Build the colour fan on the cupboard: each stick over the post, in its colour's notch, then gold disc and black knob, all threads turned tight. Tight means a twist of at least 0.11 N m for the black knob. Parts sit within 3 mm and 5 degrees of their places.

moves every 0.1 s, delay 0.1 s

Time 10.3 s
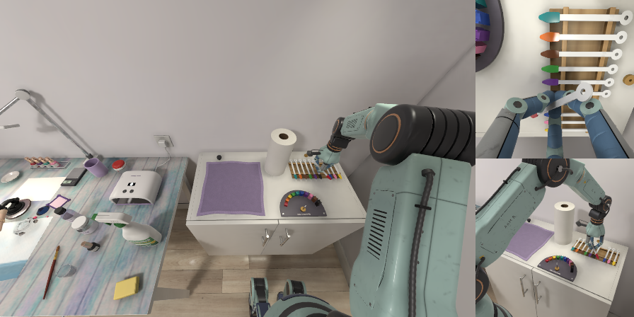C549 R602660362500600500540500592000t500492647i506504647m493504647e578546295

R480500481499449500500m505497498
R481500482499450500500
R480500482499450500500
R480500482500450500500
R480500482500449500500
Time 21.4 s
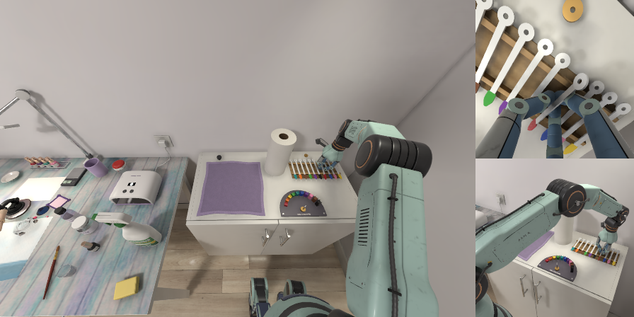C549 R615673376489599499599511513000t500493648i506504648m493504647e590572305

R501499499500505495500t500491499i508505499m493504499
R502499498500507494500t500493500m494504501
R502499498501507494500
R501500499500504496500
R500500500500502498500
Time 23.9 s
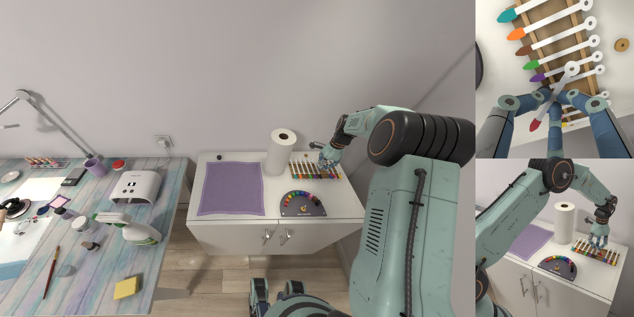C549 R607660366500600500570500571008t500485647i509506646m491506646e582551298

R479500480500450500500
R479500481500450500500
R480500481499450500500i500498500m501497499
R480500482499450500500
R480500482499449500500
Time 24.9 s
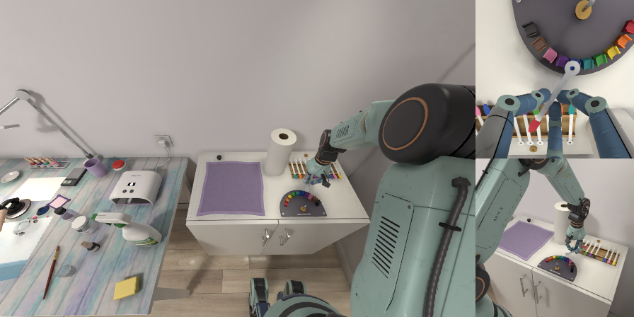C549 R585660345501600500409501542009t500485647i509506646m491506646e570535286

R480500481499450500500
R479500480500450500500
R478500479500451501500
R475500477499449500500
R475501476499450500500
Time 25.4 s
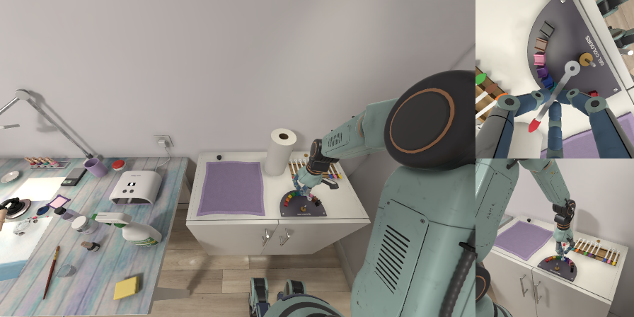C549 R573660334500600500413500451009t500485647i509506646m491506646e565529280

R473500474500452500500
R473500474500458500500
R478500478499471500500
R485500486499484500500
R493500494
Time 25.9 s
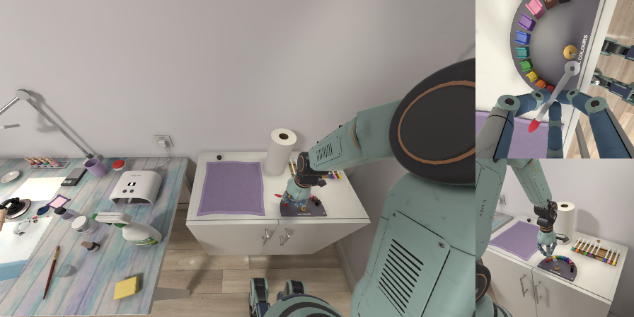C549 R560660321501600500467500405009t500485647i509506646m491506646e559524274

R498500498500499501500
hold
hold
R507502501
R513505501500499500500
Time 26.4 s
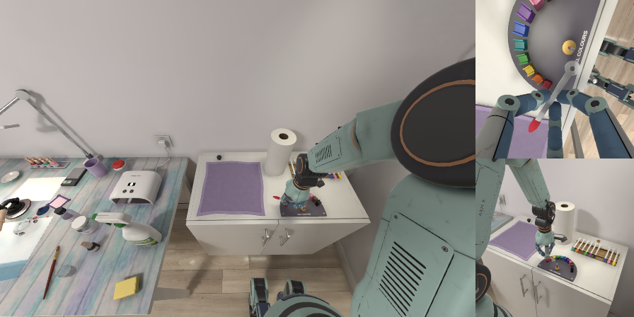C549 R559660320500600500470500405009t500485647i509506646m491506646e558523273

R513505501
R508504501
R503504500
R501503500
R500502500
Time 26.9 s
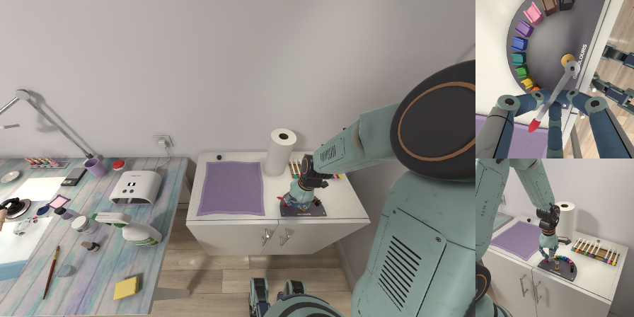C549 R564662320500600500471500404009t500485647i509506646m491506646e560524275

R500502501
R500502500
hold
R500501499i497498499m502498499
hold
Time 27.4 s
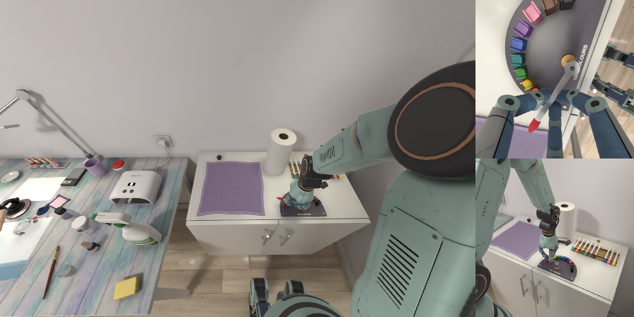C549 R564663320500600500471500404009t500485647i509506646m491506646e560525276

R500501500
hold
R500502501
R500502500
R500501500
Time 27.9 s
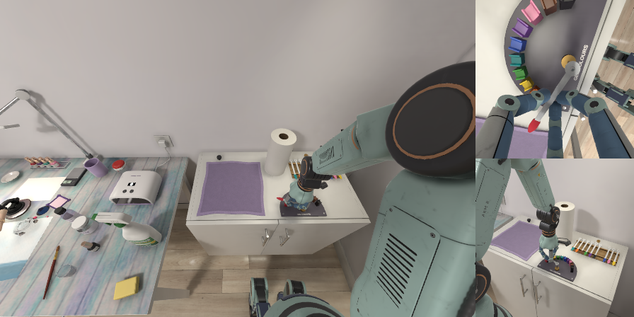C549 R564664320500600500471500404008t500485647i508506646m491506646e561525276

hold
hold
R500508500
R500515500500499500500
R500516500
R500512500
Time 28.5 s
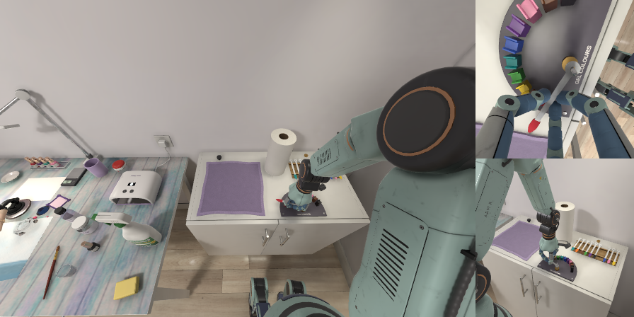C549 R564668320500600500472500404008t500485647i508506646m491506646e561527279

R500507499
hold
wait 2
Rt500502499i499499499m501499499
Rt500501500i499500500m501500500
Rt500498500i502501500m498501500
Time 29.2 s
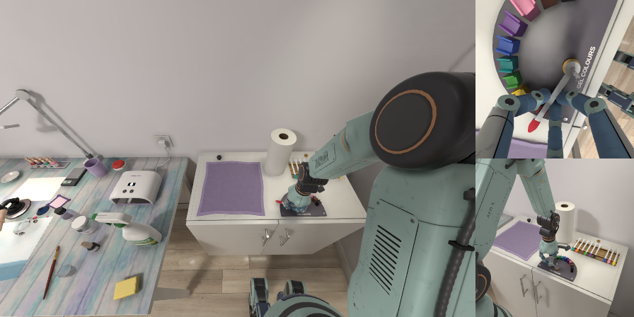C549 R564671320500600500472500404008t500485647i508506646m491506646e561529282

Rt500496500i504502500m497502500
Ri503501500m497501500
Rt500499500i504502500m497501500
Rt500502499i503501500m497501500
Ri503500500
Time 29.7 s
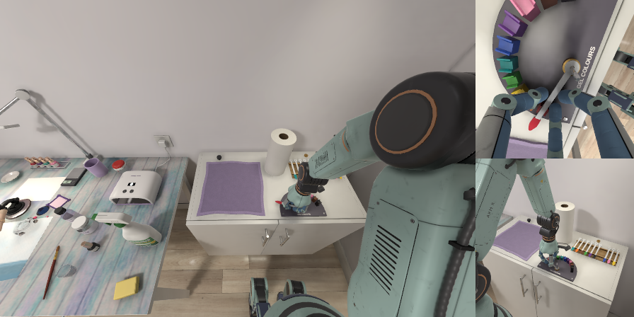C549 R564671320500600500472500404015t500481647i511508646m488508646e561529282

R500495500
R500487500
R505479501500509500500
R513473502500525500500
R522477504500538500500
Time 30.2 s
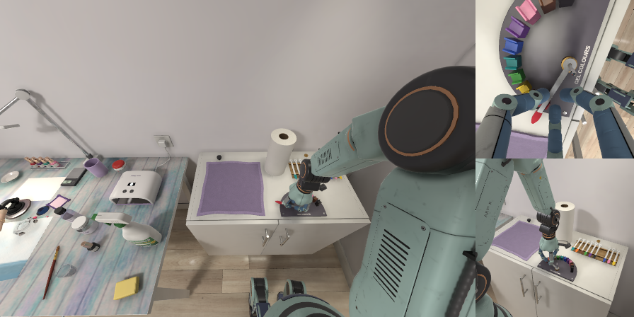C549 R565666320500600500467500406017t500483646i514508646m486509646e561526278

R528489504500546500500
R529497505500550500500
R527500505500550500500
R526501504500551500500
R525501503500550500500
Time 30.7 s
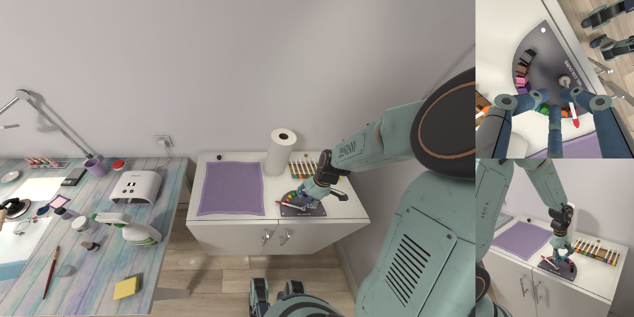C549 R579659322500600500407500464017t500483646i514508646m486509646e566525274

R524500503500550500500
R524500504500551500500
R523501503500551500500
R522500503500551500500
R522500504500551500500
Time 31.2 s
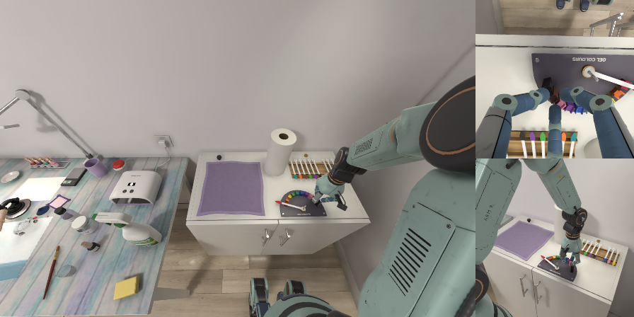C549 R592660324500600500417500555017t500483646i514508646m486509646e572527276

R522501506500551500500
R521501508500551500500
R520500511500551500500
R517500514500551500500
R513501518500551500500
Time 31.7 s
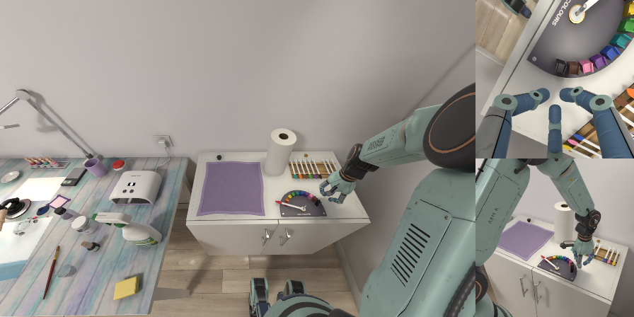C549 R603660328500600500498500600017t500483646i514508646m486509646e577530279

R506501521500551500500
R499501524501551499500
R492501525501550499500
R486500526501551500500
R479501529501546501500
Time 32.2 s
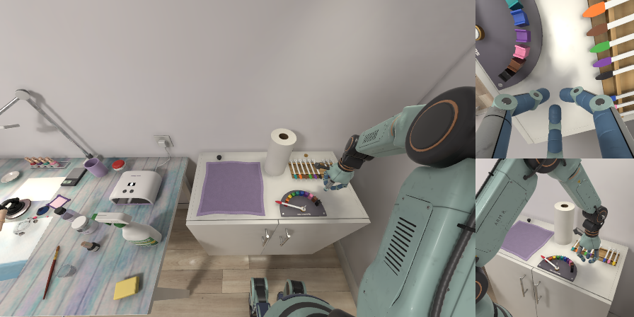C549 R605660340500600500582500558017t500483646i514508646m486509646e579535285

R472501534500540501500
R467501539500527500500
R463501544501513500500
R468505544501503500500
R480512541
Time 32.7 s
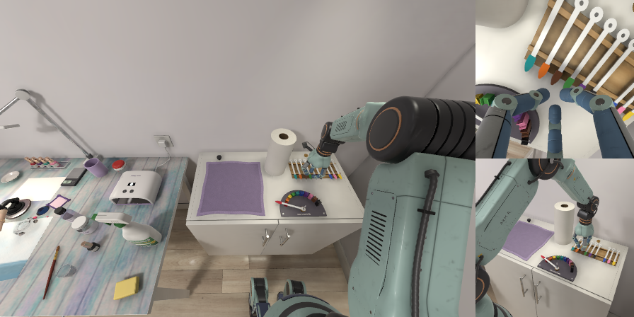C549 R589661360500600500600500501017t500483646i514508646m486509646e572543294

R491516533
R500515522
R503509511
R502504504
hold
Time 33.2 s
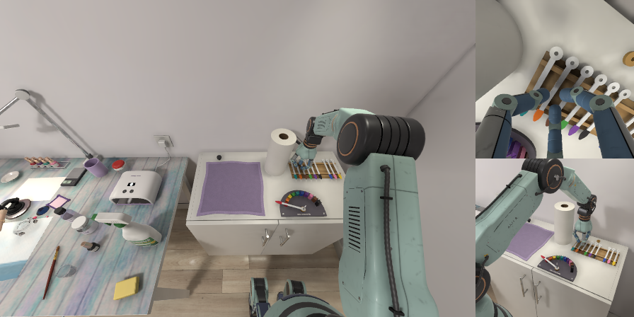C549 R584668375500600500600500501017t500483646i514508646m486509646e571557303

hold
hold
R501506500
R501512499
R500512499
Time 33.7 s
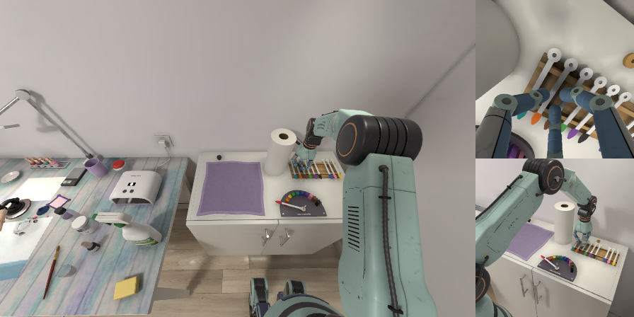C549 R585670375500600500600500501017t500483646i514508646m486509646e571557304

R500508500
R500505500
hold
R500500500
hold
Rt500504500i496498500m503498500
hold
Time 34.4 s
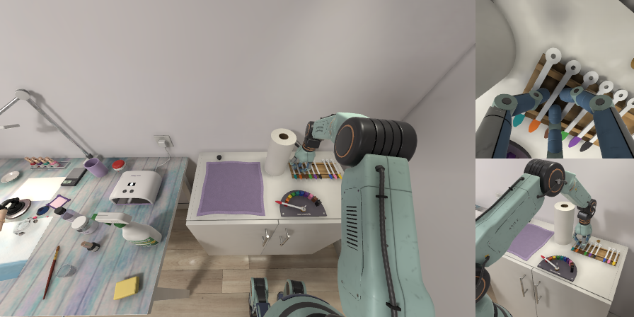C549 R585673375500600500600500501017t500483646i514508646m486509646e571559305

Rt500504500i496498500m503497500
Rt500499500i500499500m504497500
Ri501500500m504497500
Rm505497500
Rt500502499i498499499m501499499
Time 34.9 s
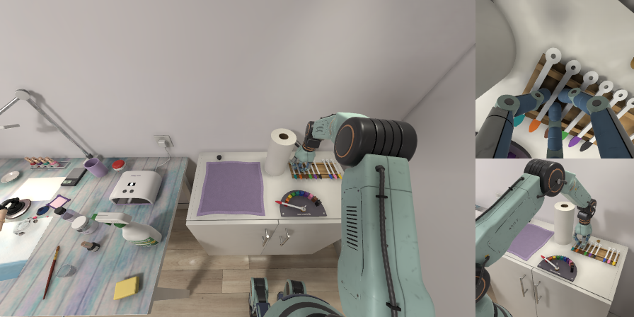C549 R585673375500600500600500501012t500484647i512507647m490507647e571559305

Rt500504499i496497498m502498498
R500499500
R500495500i498498499
R500489500m501498499
R500477498
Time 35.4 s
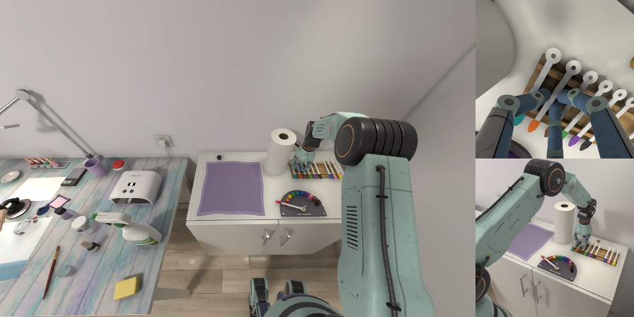C549 R585672375500600500600500501009t500485647i510506646m491506646e571559305

R502468492
R506474472
R509485453
R508494443499499500500
R504499443499495500500
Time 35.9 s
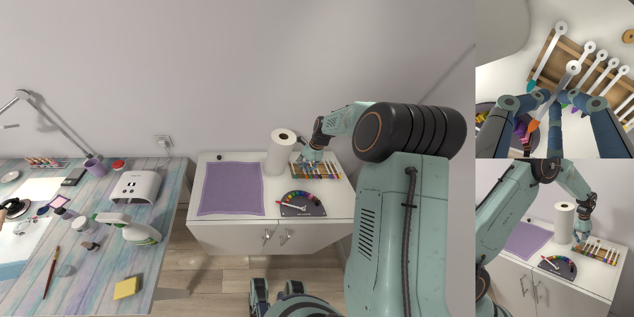C549 R587660364500600501600500501009t500485647i510506646m491506646e571544295

R498501457499477500500
R493501472499458500500
R492501482499450500500
R491501486499448499500
R491501489499449499500
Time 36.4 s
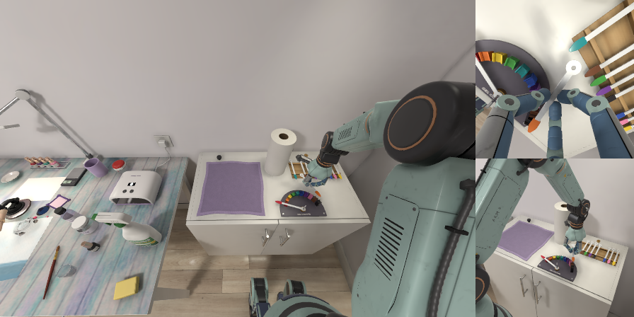C549 R586660342500600500585500552009t500485647i510506646m491506646e570533285

R491500490499448500500
R491500490499447500500i500498500m500497500
R491501491500448500500
R490501492500448500500
R489500492499448500500
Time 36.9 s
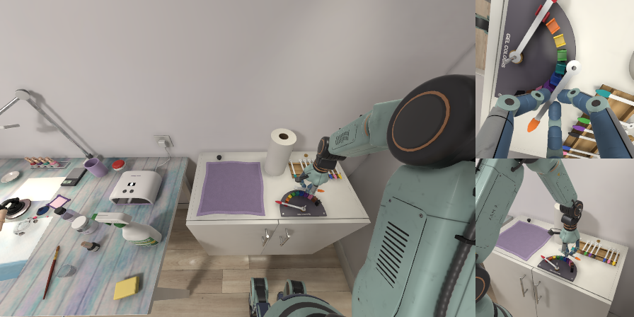C549 R581660337500600500504500600010t500485647i510506647m490506647e568530282

R490500493499448500500
R490500493500448500500
R489500493500448500500
R488500492499447500500
R488501492499448500500
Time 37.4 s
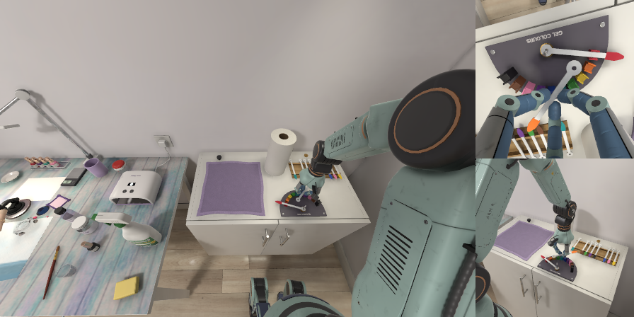C549 R575660333500600500419500559010t500485647i510506647m490506647e565528280

R488501493500448500500
R487500493500448500500
R486500492500449500500
R485500491500448500500
R484500491500450500500
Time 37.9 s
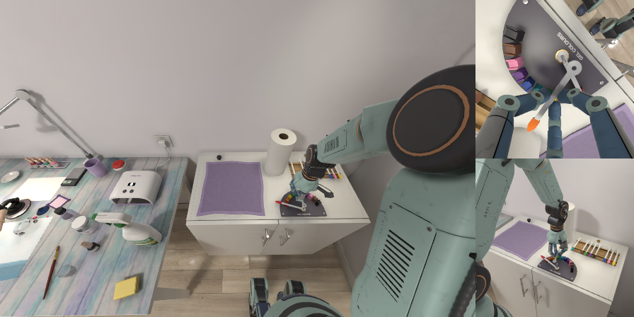C549 R568660328500600500406500465010t500485647i510506647m490506647e562526278

R484501491500460500500
R485501492500474500500
R491500495500487500500
hold
hold
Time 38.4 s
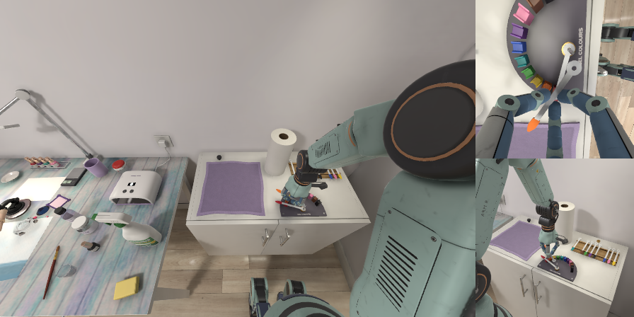C549 R561660324500600500445500416010t500485647i510506647m490506647e559525276

hold
R500500500500500500500
R503501500500499500500
R509501499500497500500
R511502499500496500500
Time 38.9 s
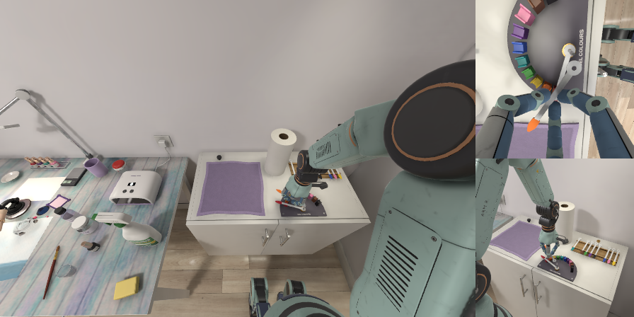C549 R562661324500600500447500415010t500485647i510506647m490506647e559525276

R507503499
R504504499
R502504500
R500503500
R500502500
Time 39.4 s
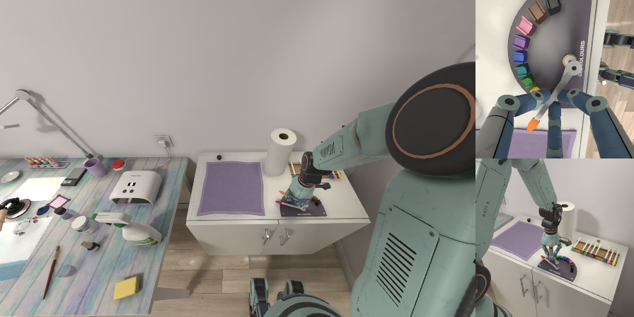C549 R565662323500600500449500414010t500485647i510506647m490506647e561526277

R500502500
hold
R499501500
R500501499
hold
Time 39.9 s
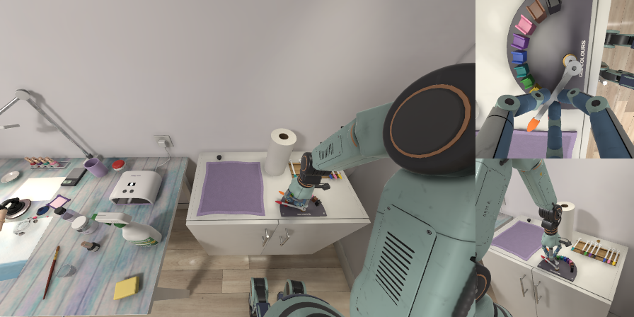C549 R564663323500600500449500414010t500485647i510506647m490506647e561526277

R501501500
R500502501
R500502500m502498498
R500502500
hold
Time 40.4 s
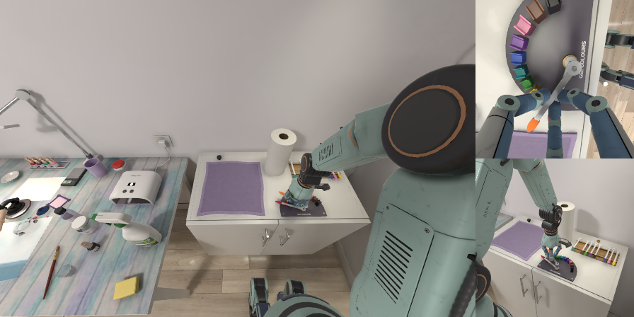C549 R565664323500600500449500414009t500485647i510506647m491505647e561526278

hold
hold
R500505500
R500511500
R500511500
